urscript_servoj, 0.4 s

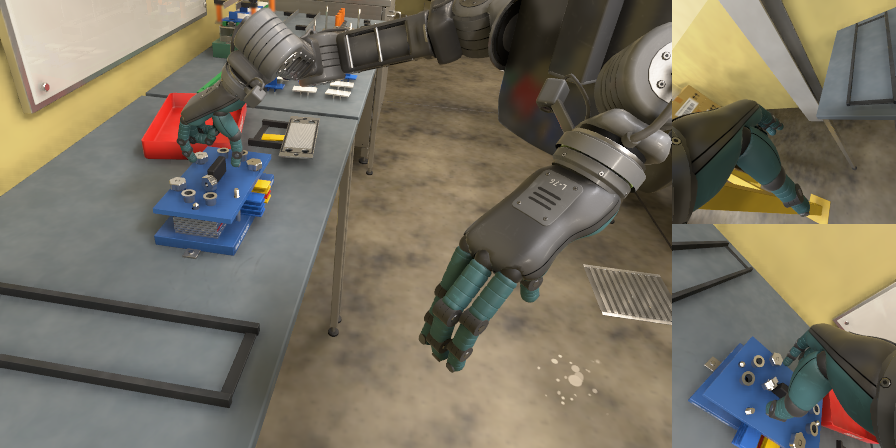R joints 58 48 -50 110 34 -115 72, 544 -308 143, -12 -13 -99, 77 -63 -1, 38, tips 15 10 125, 15 83 125, 7 44 75, -10 40 66. L joints 59 56 -40 126 57 -98 51, 496 236 229, 0 0 -100, -100 0 0, 96, tips 15 12 123, 21 -106 124, 4 -106 125, -12 -107 122. Torso joints 261. Base. Camera 792 433 533, -46 -69 -56, -85 53 5
servoj([1.0070, 0.8353, -0.8761, 1.9220, 0.5899, -1.9995, 1.2557]) # right
rq_move(153) # right
set_thumb([0.015, 0.010, 0.125]) # right
set_index([0.015, 0.083, 0.125]) # right
set_middle([0.007, 0.044, 0.075]) # right
set_ring([-0.010, 0.040, 0.066]) # right
servoj([1.0342, 0.9841, -0.6923, 2.1975, 1.0026, -1.7098, 0.8980]) # left
rq_move(0) # left
set_thumb([0.015, 0.012, 0.123]) # left
set_index([0.021, -0.106, 0.124]) # left
set_middle([0.004, -0.106, 0.125]) # left
set_ring([-0.012, -0.107, 0.122]) # left
set_torso([0.261])
set_base([0.000, 0.000, 0.0000])

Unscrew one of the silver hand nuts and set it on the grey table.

servoj([1.4299, 0.8135, -1.4201, 1.6823, 0.8952, -2.0087, 1.6611]) # right
rq_move(176) # right
set_thumb([0.015, 0.016, 0.125]) # right
set_index([0.015, 0.077, 0.125]) # right
set_middle([0.007, 0.044, 0.074]) # right
servoj([1.0342, 0.9837, -0.6914, 2.1971, 1.0037, -1.7101, 0.8978]) # left
set_base([0.000, 0.000, -0.0004])
